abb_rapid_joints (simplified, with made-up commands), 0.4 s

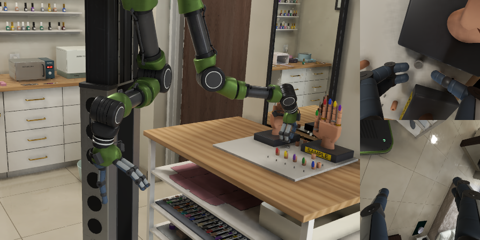R joints 86 -36 125 -10 -90 -86, 142 -371 102, 50 0 -87, 87 0 50, 126, tips 0 -75 146, 12 74 147, -12 74 147. L joints 34 10 74 -33 -56 -125, 467 543 44, 1 4 -100, 24 97 4, 39, tips 0 29 129, 12 -28 131, -12 -28 131. Torso joints 776. Base. Camera 708 -1375 637, -36 89 -27, 92 38 4
T_ROB_R: MoveAbsJ [86.3,-36.0,125.3,-9.8,-89.9,-86.2], v10, fine, tool0;
T_ROB_R: g_MoveTo 126.1;
T_ROB_R: Set_thumb [0.0,-74.8,145.6];
T_ROB_R: Set_index [11.5,73.6,146.7];
T_ROB_R: Set_middle [-11.5,73.6,146.7];
T_ROB_L: MoveAbsJ [33.7,10.4,73.8,-33.5,-55.6,-125.3], v10, fine, tool0;
T_ROB_L: g_MoveTo 39.3;
T_ROB_L: Set_thumb [0.0,28.7,129.4];
T_ROB_L: Set_index [11.5,-27.7,130.6];
T_ROB_L: Set_middle [-11.5,-27.6,130.6];
Set_torso [776.5];
Set_base [0.0,0.0,0.0];

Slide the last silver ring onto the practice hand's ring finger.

T_ROB_R: MoveAbsJ [86.2,-36.0,125.3,-9.9,-89.9,-86.1], v10, fine, tool0;
T_ROB_L: MoveAbsJ [33.6,12.1,65.9,-36.2,-50.5,-120.8], v80, fine, tool0;
T_ROB_L: g_MoveTo 23.1;
T_ROB_L: Set_thumb [0.0,20.0,129.4];
T_ROB_L: Set_index [11.5,-19.1,130.5];
T_ROB_L: Set_middle [-11.5,-19.1,130.6];
